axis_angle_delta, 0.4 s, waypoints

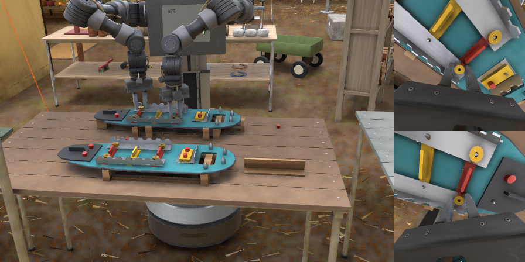R 368 -203 79, 0 0 -100, 40 -92 0, 27. L 483 -47 77, -1 1 -100, -40 92 1, 27. Base. Camera 2114 62 734, -91 -1 -41, 0 100 -3

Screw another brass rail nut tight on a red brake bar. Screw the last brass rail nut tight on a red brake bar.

right position: 0.0 0.0 1.7; rotation: -0.01 0.00 1.00 38.2
left position: 0.1 0.0 1.7; rotation: 0.00 -0.01 1.00 38.1
base: 0.0 0.0 0.0
